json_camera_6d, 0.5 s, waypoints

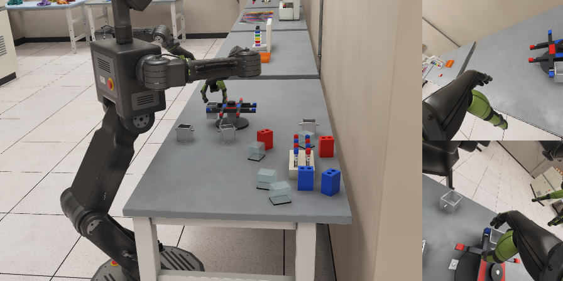R 17 -174 2061, 4 92 38, -94 -10 33, 67, tips 15 6 125, 24 87 125, 6 88 126, -10 41 62, -22 40 56. L -113 -314 2236, 5 92 38, -84 24 -48, 96, tips 15 12 123, 21 -106 124, 4 -106 125, -13 -107 122, -28 -104 102. Base. Camera 1606, -5 -92 -38
{"right": {"position": [0.017, -0.174, 2.061], "rotation": [-0.338, 0.373, -0.864, -0.940, -0.095, 0.326], "gripper": 0.067, "thumb": [0.015, 0.006, 0.125], "index": [0.024, 0.087, 0.125], "middle": [0.006, 0.088, 0.126], "ring": [-0.010, 0.041, 0.062], "little": [-0.022, 0.040, 0.056]}, "left": {"position": [-0.113, -0.314, 2.236], "rotation": [0.539, 0.293, -0.790, -0.840, 0.244, -0.484], "gripper": 0.096, "thumb": [0.015, 0.012, 0.123], "index": [0.021, -0.106, 0.124], "middle": [0.004, -0.106, 0.125], "ring": [-0.013, -0.107, 0.122], "little": [-0.028, -0.104, 0.102]}, "base": [0.000, 0.000, 0.000]}

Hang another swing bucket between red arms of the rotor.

{"right": {"position": [0.049, -0.134, 1.968], "rotation": [-0.845, 0.242, -0.476, -0.532, -0.305, 0.790], "gripper": 0.067, "thumb": [0.015, 0.006, 0.125], "index": [0.024, 0.088, 0.125], "middle": [0.006, 0.088, 0.126], "ring": [-0.010, 0.040, 0.065], "little": [-0.022, 0.040, 0.059]}, "left": {"position": [-0.113, -0.314, 2.235], "rotation": [0.539, 0.294, -0.789, -0.840, 0.244, -0.484], "gripper": 0.096, "thumb": [0.015, 0.012, 0.123], "index": [0.021, -0.106, 0.124], "middle": [0.004, -0.106, 0.125], "ring": [-0.013, -0.107, 0.122], "little": [-0.028, -0.104, 0.102]}, "base": [0.000, 0.000, 0.000]}
